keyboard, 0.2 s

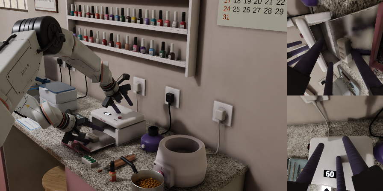R -87 487 1308, 33 78 54, 94 -31 -13, 60. L -204 561 1195, 62 53 58, -39 85 -37, 77. Camera 1410, 0 32 95, 100 -1 0

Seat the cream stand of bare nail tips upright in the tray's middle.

L> f1 z10
